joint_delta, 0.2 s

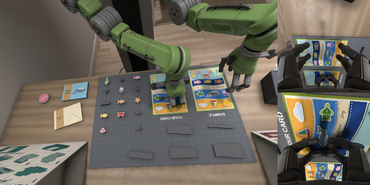R joints -46 19 36 43 144 117 3, 445 195 810, 0 8 -100, -100 -8 0, 18, tips 19 -18 131, 18 17 130, -18 6 128, -18 -8 128. L joints 31 -14 62 69 68 -157 -143, 422 402 880, 0 0 -100, 100 0 0, 76, tips 18 46 147, 18 -46 147, -18 -46 147, -18 46 147. Torso joints 694. Base. Camera 730 114 1415, -47 -11 -88, 3 99 -15

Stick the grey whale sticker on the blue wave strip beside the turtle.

R501497499502504497502506t500496500i500503501m500503500r500497500 L500499502500501499501501t500500500i500499500m500499500r500500500 B500500500
